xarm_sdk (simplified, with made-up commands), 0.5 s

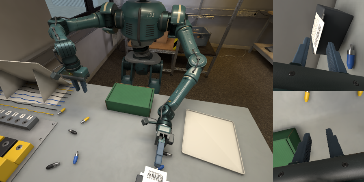R 532 -216 160, 1 1 -100, -4 -100 -1, 30. L 764 189 79, 98 -8 -15, -15 0 -99, 34. Base. Camera 940 145 581, -72 -15 -68, -20 98 0
right.set_servo_cartesian([532.4, -215.7, 159.6, -179.5, -0.5, -2.6])
right.set_gripper_position(233)
left.set_servo_cartesian([763.6, 189.4, 79.4, -98.8, -1.0, -94.8])
left.set_gripper_position(260)
base.move(0.0, 0.0, 0.0)

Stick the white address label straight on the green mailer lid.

right.set_servo_cartesian([532.4, -216.0, 159.3, -179.5, -0.4, -2.6])
left.set_servo_cartesian([790.0, 187.2, 72.5, -94.8, -0.8, -94.8])
left.set_gripper_position(233)
